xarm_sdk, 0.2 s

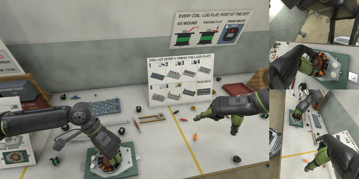R 363 -245 1011, 2 1 -100, 37 93 1, 72, tips 15 -12 123, 15 106 124, 6 43 76, -10 41 66, -21 39 60. L 277 126 862, 3 0 -100, 49 87 2, 31, tips 16 -23 124, 24 -68 125, 6 -70 125, -10 -43 56, -22 -42 51. Base. Head 6 41. Camera 105 7 1382, 75 7 -66, 10 -100 0
right.set_servo_cartesian([363.5, -244.8, 1011.5, 179.3, 0.7, 158.6])
right.set_gripper_position(634)
right.move_thumb(14.9, -12.3, 123.0)
right.move_index(15.3, 105.6, 123.5)
right.move_middle(6.1, 43.0, 75.6)
right.move_ring(-10.0, 40.5, 66.0)
right.move_little(-20.9, 39.0, 59.8)
left.set_servo_cartesian([276.6, 126.1, 861.8, 179.0, 1.5, 150.7])
left.set_gripper_position(274)
left.move_thumb(15.5, -23.3, 124.3)
left.move_index(24.0, -68.1, 125.0)
left.move_middle(6.4, -70.4, 125.0)
left.move_ring(-10.1, -43.4, 55.6)
left.move_little(-22.0, -41.7, 50.9)
base.move(0.0, 0.0, 0.0)
head.move(5.6, 41.2)

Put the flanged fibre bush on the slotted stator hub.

right.set_servo_cartesian([364.3, -243.8, 1011.3, 179.3, 0.7, 158.6])
right.set_gripper_position(587)
right.move_thumb(14.9, -8.3, 124.0)
right.move_index(15.4, 97.6, 125.5)
right.move_middle(5.8, 43.5, 74.4)
right.move_ring(-10.1, 40.2, 65.3)
right.move_little(-20.6, 39.1, 59.9)
left.set_servo_cartesian([275.3, 127.2, 861.0, 178.8, 1.3, 150.3])
left.set_gripper_position(389)
left.move_thumb(12.5, -14.3, 125.3)
left.move_index(24.0, -68.3, 125.0)
left.move_middle(7.4, -78.6, 126.5)
left.move_ring(-10.3, -43.7, 55.4)
left.move_little(-21.2, -40.8, 51.6)
base.move(-0.1, -0.1, 0.0)
head.move(5.8, 41.2)
